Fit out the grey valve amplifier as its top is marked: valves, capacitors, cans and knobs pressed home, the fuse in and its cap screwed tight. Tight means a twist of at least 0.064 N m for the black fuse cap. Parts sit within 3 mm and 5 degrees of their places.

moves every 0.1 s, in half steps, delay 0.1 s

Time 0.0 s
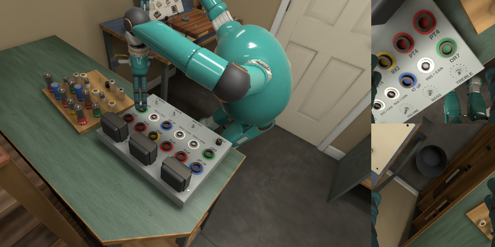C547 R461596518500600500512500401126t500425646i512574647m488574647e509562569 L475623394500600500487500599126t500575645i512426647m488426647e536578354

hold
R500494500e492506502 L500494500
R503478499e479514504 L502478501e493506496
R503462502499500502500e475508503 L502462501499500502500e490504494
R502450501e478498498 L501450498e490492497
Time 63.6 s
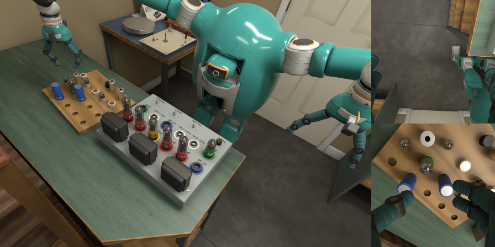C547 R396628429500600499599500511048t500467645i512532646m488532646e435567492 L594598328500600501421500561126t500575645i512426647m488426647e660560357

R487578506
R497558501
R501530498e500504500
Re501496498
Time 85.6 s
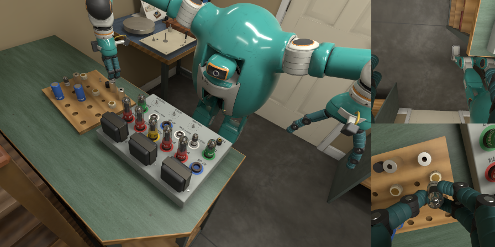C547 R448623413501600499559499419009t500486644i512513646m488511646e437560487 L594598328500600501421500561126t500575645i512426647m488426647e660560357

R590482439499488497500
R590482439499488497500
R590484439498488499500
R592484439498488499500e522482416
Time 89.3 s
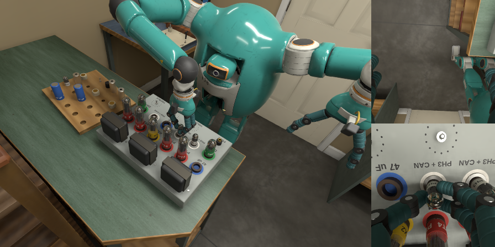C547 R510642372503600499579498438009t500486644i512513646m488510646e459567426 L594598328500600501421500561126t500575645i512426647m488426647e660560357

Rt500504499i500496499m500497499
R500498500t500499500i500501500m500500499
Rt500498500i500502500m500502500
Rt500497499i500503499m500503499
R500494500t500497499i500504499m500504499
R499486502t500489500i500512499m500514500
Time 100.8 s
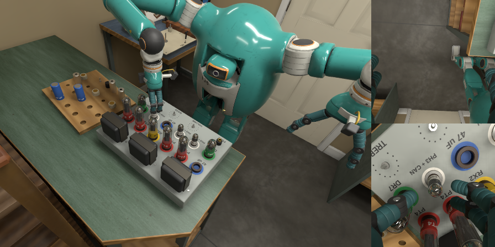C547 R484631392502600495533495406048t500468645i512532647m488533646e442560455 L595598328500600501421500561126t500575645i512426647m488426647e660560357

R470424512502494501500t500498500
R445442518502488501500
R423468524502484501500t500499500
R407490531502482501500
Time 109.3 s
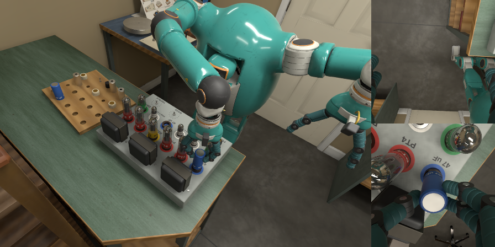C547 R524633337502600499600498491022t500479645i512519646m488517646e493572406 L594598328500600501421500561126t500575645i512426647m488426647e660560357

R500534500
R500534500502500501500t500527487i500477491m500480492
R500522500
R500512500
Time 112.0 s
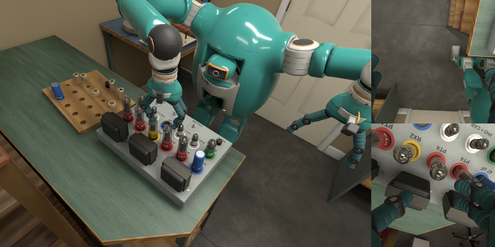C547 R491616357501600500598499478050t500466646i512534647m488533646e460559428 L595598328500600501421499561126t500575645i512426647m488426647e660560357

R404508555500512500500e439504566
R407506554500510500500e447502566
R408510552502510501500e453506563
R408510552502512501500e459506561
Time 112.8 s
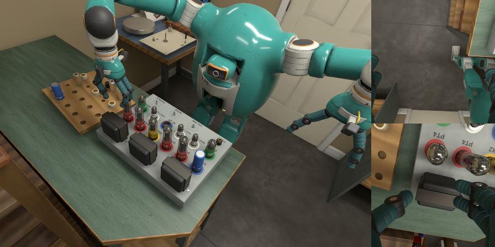C547 R450619380501600499592499462050t500466646i512534647m488533646e441561456 L594598328500600501421500561126t500575645i512426647m488426647e660559357

R405510553502512501500
R405508553502512501500
R407508554502512501500e488502547
R404508555499512502500
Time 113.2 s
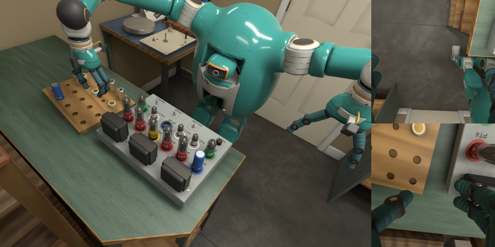C547 R430621392501600500589499454050t500466646i512534647m488533646e437564467 L594598328500600501421500561126t500575645i512426647m488426647e660560357

R408506552499510502500
R405508553500510500500
R405508553500510500500
R408508552502512501500
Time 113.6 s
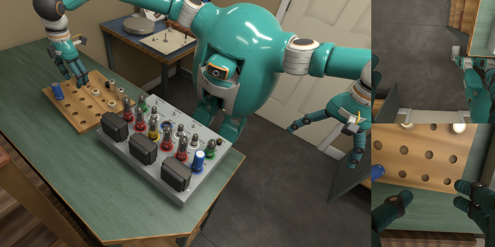C547 R410623404501600500585499447050t500466646i512534647m488533646e435566474 L594598328500600501421500561126t500575645i512426647m488426647e660560357

R408514552501512503500e496508507
R412526550499510502500e496512502
R422544544499508502500
R437560535500508500500
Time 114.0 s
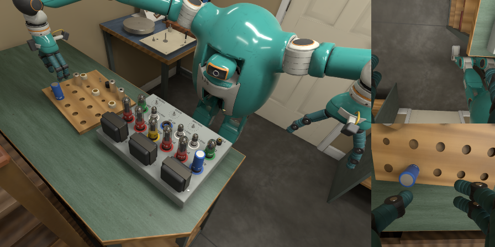C547 R390627415500600499580499441050t500466646i512534647m488533646e434570475 L595598328500600501421499561126t500575645i512426647m488426647e660560357

R463562520
R484550507
R496528502
R499510502
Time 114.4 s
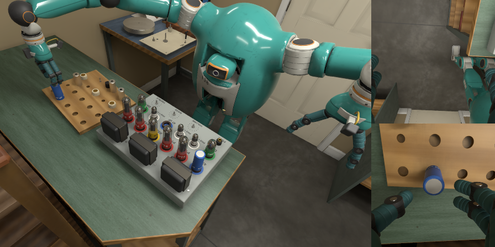C547 R383639419501600500579499438050t500466646i512534647m488533646e434575474 L594598328500600501421500561126t500575645i512426647m488426647e660560357

hold
hold
R503514499t500505500i500495500m500496500
R503526499m500495500
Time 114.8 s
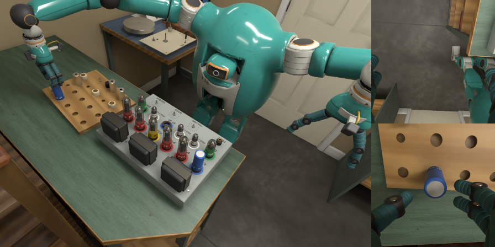C547 R383640419500600500579499439049t500467646i512533647m488533646e434576474 L594598328500600501421500561126t500575645i512426647m488426647e660560357

R503530499t500506500i500495500
R501524498t500506500i500494500m500495500
R500520500t500506500i500494500m500495500
R500514500t500506500i500494500m500495500
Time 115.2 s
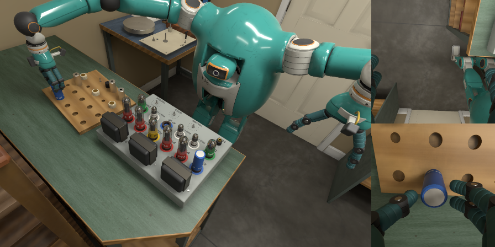C547 R384646419500600500579500438035t500474646i512526647m488527646e433578474 L594598328500600501421500561126t500575645i512426647m488426647e660560357

R500508500t500506500i500494500m500495500
Rt500506500i500494500m500495500
Rt500501499i500494499m500495500
Ri500499499m500495500
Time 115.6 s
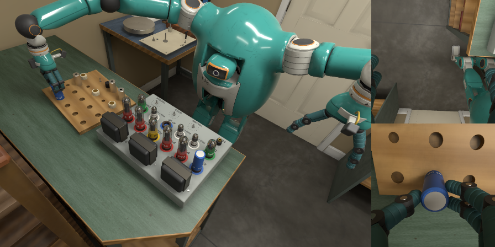C547 R384646419500600500579500439026t500479646i512522647m488521647e433579474 L594598328500600501421500561126t500575645i512426647m488426647e660560357

Rt500500499m500495500
Rm500495500
Rt500507498i500494499m500497499
Rt500517494i500486496m500489496
R500496500t500522491i500483494m500486494
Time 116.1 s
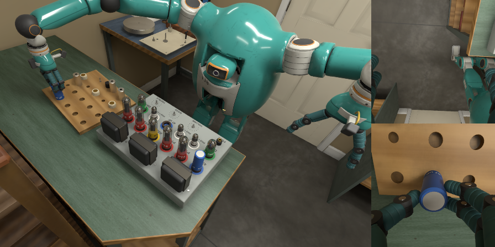C547 R384647419500600500579499439024t500478645i512520646m488518647e433579474 L594598328500600501421500561126t500575645i512426647m488426647e660560357

R500474500m500485494
R503448499t500521491i500483494m500485494e502470504
R518424497i500482494m500484494e504458509
R537412489t500522490i500481493m500483493e507454516
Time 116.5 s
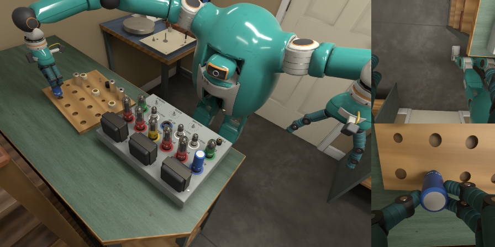C547 R385637419500600500579499438022t500480645i512520646m488518646e434574475 L594598328500600501421500561126t500575645i512426647m488426647e660560357

R561414480t500525488i500479492m500481492
R584438473t500527487i500477491m500479491
R594454468
R599462466
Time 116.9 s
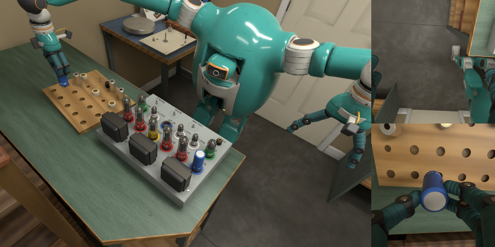C547 R401622413500600499579500438022t500480645i512520646m488518646e435566480 L594598328500600501421500561126t500575645i512426647m488426647e660560357

R603468468
R604468466e507478497
R601470467e509472489
R602470465499500497500
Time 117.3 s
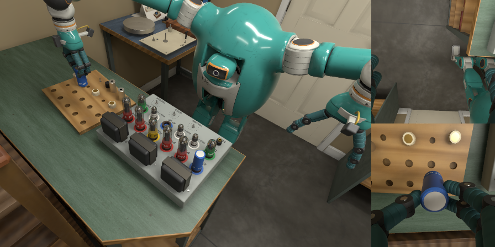C547 R423616406500600499579500438022t500480645i512520646m488518646e436561480 L594598328500600501421500561126t500575645i512426647m488426647e660560357

R602470465
R601470467
R601470467
R604470466
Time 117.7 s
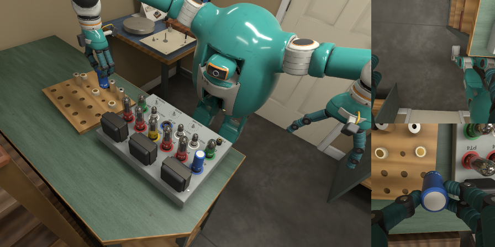C547 R445609399501600499579499438022t500480645i512520646m488518646e438557473 L594598328500600501421500561126t500575645i512426647m488426647e660560357

R602470465499500497500e519474453
R602470465e524470449
R602470465e526474445
R602472465e529474443
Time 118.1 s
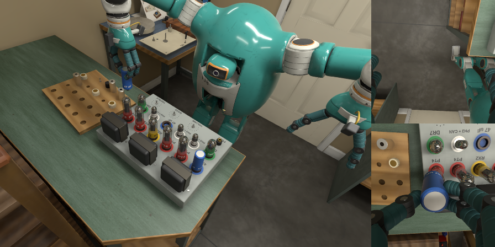C547 R467603391501600499579498438022t500480645i512520646m488518646e443551462 L594598328500600501421500561126t500575645i512426647m488426647e660560357

R602472465
R601480467
R595498470
R582524472498500499500
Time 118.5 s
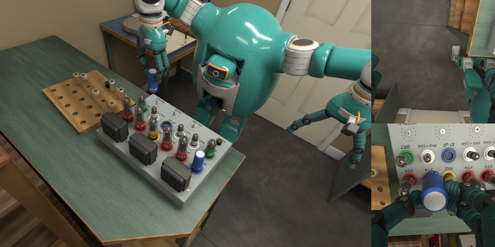C547 R489599384502600498579498438022t500480645i512520646m488518646e451547449 L594598328500600501421500561126t500575645i512426647m488426647e660560357

R553560481e513516463
R524588491e497530477
R508602498e489540484
R503602499e485548486
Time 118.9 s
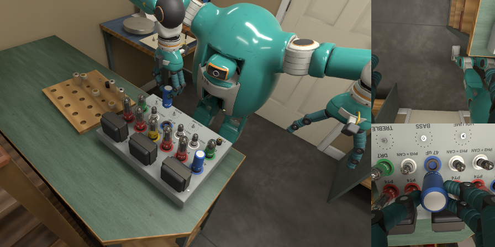C547 R497616381502600498579497438022t500480645i512520646m488518646e452553442 L594598328500600501421500561126t500575645i512426647m488426647e660560357

R500584500e490538489
R500560500e495524492
R500532500
hold
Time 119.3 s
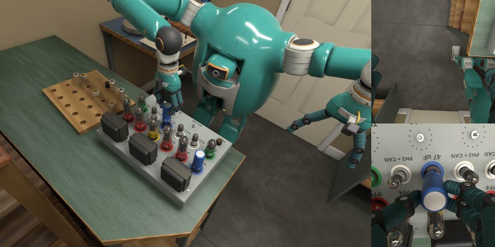C547 R497630381502600498579497438022t500480645i512520646m488518646e450559440 L594598328500600501421500561126t500575645i512426647m488426647e660560357

hold
hold
R500506500
R500512500
R502516501501500498500
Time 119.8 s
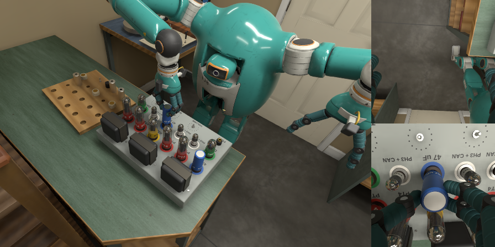C547 R497631381502600498579497438022t500480645i512520646m488518646e450559440 L594598328500600501421500561126t500575645i512426647m488426647e660560357

R502518501
R500520500
R500522500
R500530500
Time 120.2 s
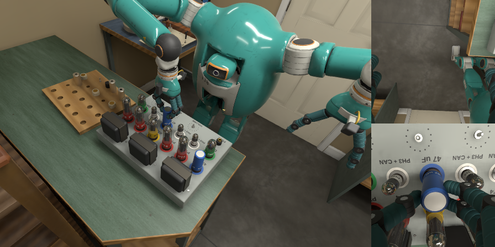C547 R497633381503600498579496438021t500480644i512520646m488518646e450561439 L595598328500600501421500561126t500575645i512426647m488426647e660560357

R499534502
R498532503
R499522502
R500512500
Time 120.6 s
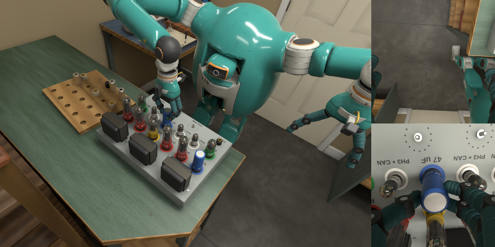C547 R497635381503600497579496438021t500480644i512520646m488517646e450562439 L594598329500600501421500561126t500575645i512426647m488426647e660560357

R500500500
R500500500
R500500500
hold
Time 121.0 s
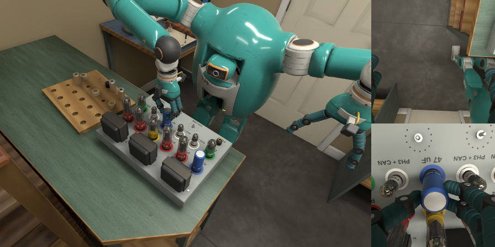C547 R497635381503600498579497438021t500480644i512520646m488517646e450562439 L594598328500600501421500561126t500575645i512426647m488426647e660560357

hold
R500500500t500521492i500483494m500484494
Rt500507498i500494499m500495499
Rt500499500i500501500m500501500
R500498500t500498500i500502500m500502500
R500496500t500497500i500503500m500503500
R500488500t500497500i500504500m500504500
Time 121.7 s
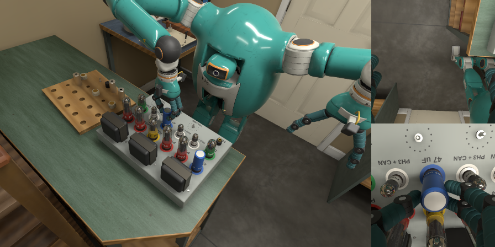C547 R497634381503600498579497438027t500477645i512523647m488520647e450562439 L594598328500600501421500561126t500575645i512426647m488426647e660560357

R500470500t500490500i500508500m500511500
R496456502t500493501
R487450511m500507500e498468522
R472452523t500498501e489470538
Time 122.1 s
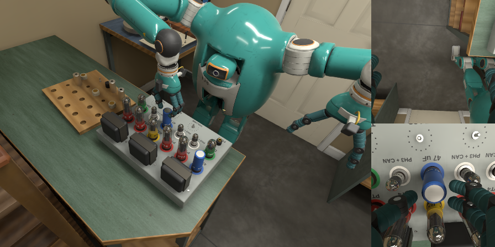C547 R497627382503600498579497438043t500470645i512530647m488529647e450557442 L594598328500600501421500561126t500575645i512426647m488426647e660560357

R451468543t500499500
R433488558502500501500
R424504564
R423512563
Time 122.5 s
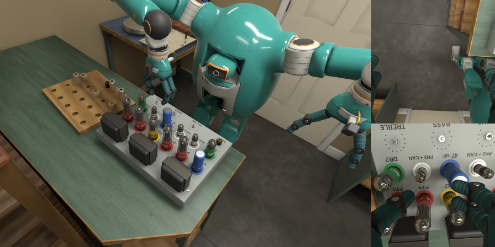C547 R485622391502600498579497438045t500468646i512531647m488531647e443556457 L594598328500600501421499561126t500575645i512426647m488426647e660560357

R423518566502500501500e472506590
R423518566
R422516565501500503500
R423520563
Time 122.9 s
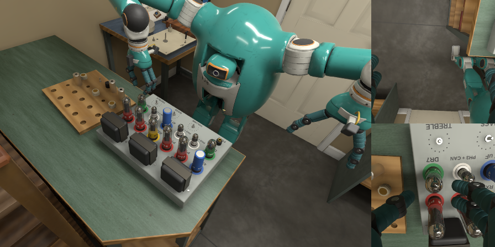C547 R468625406502600499579498438045t500468645i512531647m488531647e437559477 L594598328500600501421499561126t500575645i512426647m488426647e660560357

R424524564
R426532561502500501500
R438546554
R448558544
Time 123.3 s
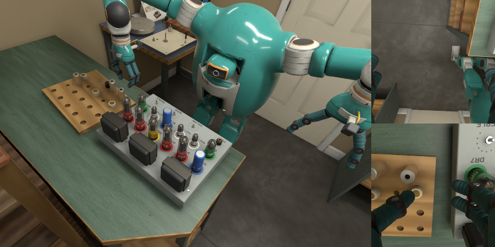C547 R452631419501600499579499438045t500468645i512531647m488531647e436563493 L594598328500600501421499561126t500575645i512426647m488426647e660560357

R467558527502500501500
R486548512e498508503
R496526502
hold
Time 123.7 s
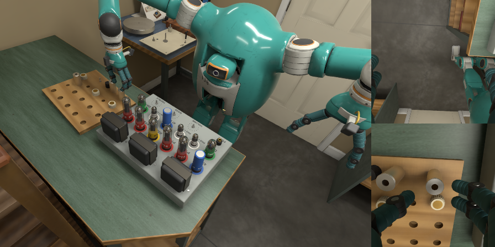C547 R447642425501600500579500438045t500468645i512531647m488531647e436565496 L594598328500600501421500561126t500575645i512426647m488426647e660560357

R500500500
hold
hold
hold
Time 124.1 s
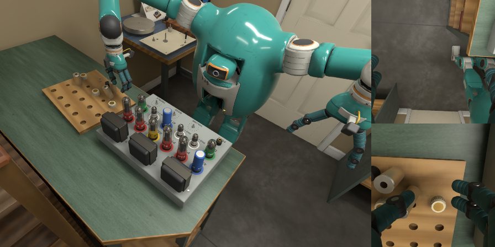C547 R446642425500600500579500438045t500468645i512531647m488531647e436565496 L594598328500600501421500561126t500575645i512426647m488426647e660560357

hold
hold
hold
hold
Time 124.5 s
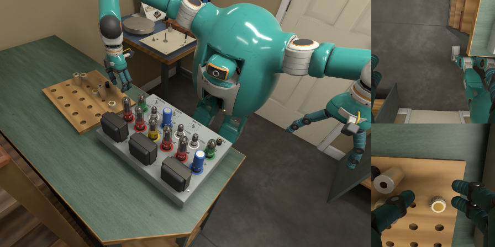C547 R447642425500600500579500438045t500468645i512531647m488531647e436565496 L594598328500600501421500561126t500575645i512426647m488426647e660560357

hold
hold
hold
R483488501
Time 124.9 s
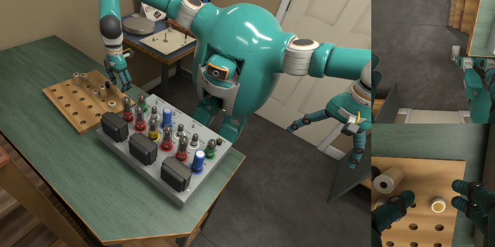C547 R447642425500600500579500438045t500468645i512531647m488531647e436565496 L594598328500600501421500561126t500575645i512426647m488426647e660560357

R463480504
R436486506
R420502508
R427514510
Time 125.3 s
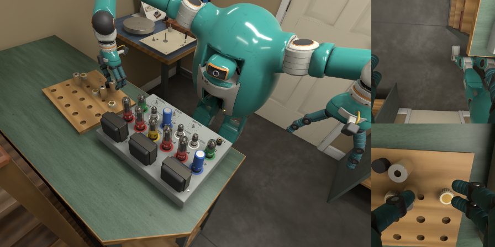C547 R437640425501600500579500438045t500468645i512531647m488531647e436565498 L595598328500600501421500561126t500575645i512426647m488426647e660560357

R447516508
R472512504
R491504499499500502500
hold
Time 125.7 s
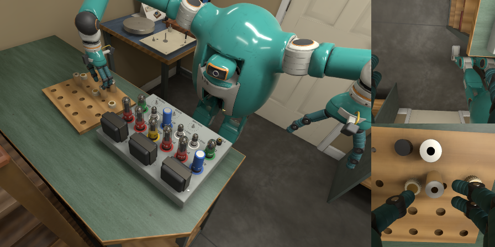C547 R427643427501600500579500438045t500468645i512531647m488531647e436567499 L594598328500600501421500561126t500575645i512426647m488426647e660560357

hold
R503512499t500504500i500495500m500496500
R503524499t500505500m500495500
R503528499t500505500i500495500m500495500
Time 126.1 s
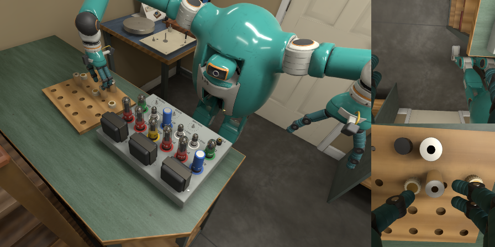C547 R427644427500600500579500438042t500470645i512529647m488529647e436567498 L594598328500600501421500561126t500575645i512426647m488426647e660560357

R501524498t500505500i500495500m500495500
R500520500t500505500i500495500m500495500
R500514500t500505500i500495500m500495500
Rt500505500i500495500m500495500
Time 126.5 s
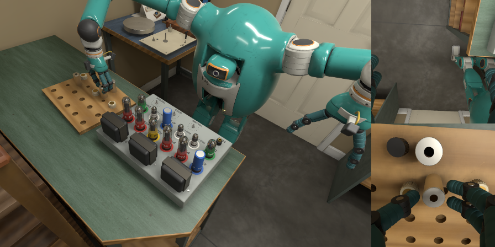C547 R427649427500600500579500438030t500476645i512523647m488523647e435569497 L594598328500600501421500561126t500575645i512426647m488426647e660560357

Rt500505500i500495500m500495500
R500500500t500505500i500495500m500495500
Rt500502500i500494500m500495500
Rt500499500i500499500m500495500
